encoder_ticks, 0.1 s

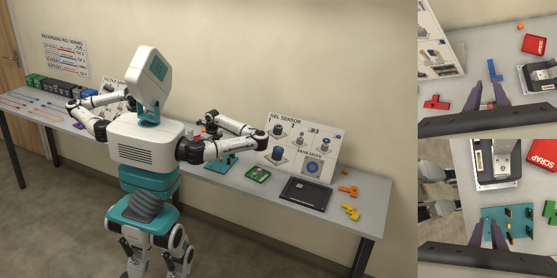R joints 90 52 -86 124 -88 93 4, 369 -193 70, 0 0 -100, 93 -38 0, 20. L joints 90 67 -75 127 -101 86 52, 459 259 148, 43 -6 -90, -12 -99 1, 30. Torso joints 346. Base. Camera -1180 -765 1178, 80 30 -51, 36 -93 2
3072,2637,1066,3454,1049,3106,2093,20,3074,2816,1191,3494,895,3023,2641,30,346,0,0,2048

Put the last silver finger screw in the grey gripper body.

3035,2643,1050,3458,1005,3081,2044,20,3072,2817,1190,3495,892,3020,2642,30,348,0,0,2048
